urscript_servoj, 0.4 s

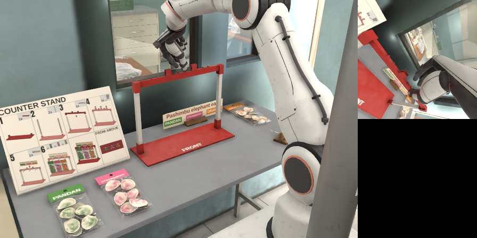R joints 7 33 70 -42 41 -11, 835 -187 347, 4 -51 -86, 100 4 3, 25, tips 28 39 177, 31 91 178, 7 81 174, -14 54 93, -30 53 83. Torso joints 575. Base. Camera -245 520 722, 76 -49 -43, -55 -84 -1
servoj([0.1275, 0.5795, 1.2303, -0.7257, 0.7088, -0.1971])
rq_move(208)
set_thumb([0.028, 0.039, 0.177])
set_index([0.031, 0.091, 0.178])
set_middle([0.007, 0.081, 0.174])
set_ring([-0.014, 0.054, 0.093])
set_little([-0.030, 0.053, 0.083])
set_torso([0.575])
set_base([0.000, 0.000, 0.0000])

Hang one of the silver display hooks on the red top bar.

rq_move(215)
set_thumb([0.030, 0.039, 0.177])
set_index([0.030, 0.094, 0.178])
set_middle([0.007, 0.068, 0.167])
set_ring([-0.014, 0.049, 0.093])
set_little([-0.029, 0.052, 0.084])
